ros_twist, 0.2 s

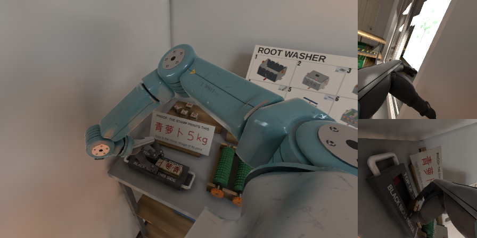R 387 -290 47, -57 -14 -81, 23 -97 1, 17, tips 15 25 124, 15 69 126, 6 45 63. L 345 297 83, 92 16 -35, 12 -98 -16, 96, tips 15 12 123, 21 -106 124, 4 -106 125. Base. Head -50 41. Camera 110 -65 547, 48 -59 -65, -77 -64 0

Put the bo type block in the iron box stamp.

right_twist: {linear: {x: -0.004, y: -0.003, z: 0.044}, angular: {x: 0.00, y: 0.00, z: 0.00}}
right_gripper: {position: 0.026}
right_thumb: {thumb_x: 0.000, thumb_y: -0.038, thumb_z: 0.000}
right_index: {index_x: 0.000, index_y: 0.036, index_z: 0.000}
right_middle: {middle_x: 0.000, middle_y: -0.005, middle_z: 0.025}
left_twist: {linear: {x: 0.000, y: 0.000, z: 0.000}, angular: {x: 0.00, y: 0.00, z: 0.00}}
left_gripper: {position: 0.096}
left_thumb: {thumb_x: 0.000, thumb_y: 0.000, thumb_z: 0.000}
left_index: {index_x: 0.000, index_y: 0.000, index_z: 0.000}
left_middle: {middle_x: 0.000, middle_y: 0.000, middle_z: 0.000}
cmd_vel: {linear: {x: 0.000, y: 0.000}, angular: {z: 0.00}}
head: {pan: 0.00, tilt: 0.00}
